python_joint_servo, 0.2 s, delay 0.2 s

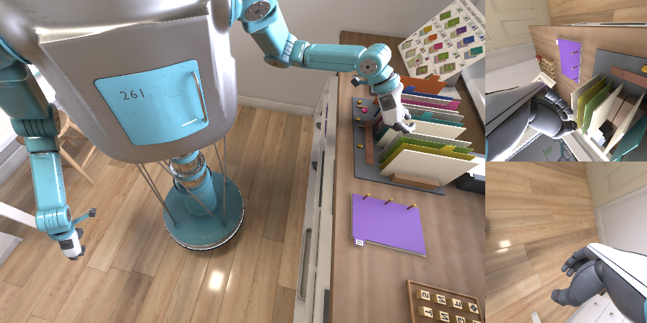R joints -23 18 7 80 2 -48 7, 144 -443 620, -51 -21 -84, 86 -24 -46, 40, tips 15 19 125, 21 74 125, 4 75 126. L joints -27 28 53 113 42 -55 -87, 278 664 969, 23 83 -50, -83 44 35, 12, tips 15 -34 124, 21 -60 125, 4 -60 125. Torso joints 379. Base. Camera 545 40 1464, -51 19 -84, 35 94 0
right.servo_j([-0.397, 0.318, 0.123, 1.397, 0.031, -0.838, 0.118])
right.gripper.move(0.040)
right.move_thumb(0.015, 0.019, 0.125)
right.move_index(0.021, 0.074, 0.125)
right.move_middle(0.004, 0.075, 0.126)
left.servo_j([-0.470, 0.480, 0.928, 1.976, 0.739, -0.962, -1.525])
left.gripper.move(0.012)
left.move_thumb(0.015, -0.034, 0.124)
left.move_index(0.021, -0.060, 0.125)
left.move_middle(0.004, -0.060, 0.125)
torso.move(0.379)
base.move(0.000, 0.000, 0.000)

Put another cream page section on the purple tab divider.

right.servo_j([-0.398, 0.318, 0.123, 1.398, 0.031, -0.838, 0.118])
right.gripper.move(0.041)
right.move_index(0.021, 0.074, 0.126)
left.servo_j([-0.471, 0.480, 0.929, 1.976, 0.740, -0.962, -1.525])
base.move(-0.021, 0.015, 0.000)
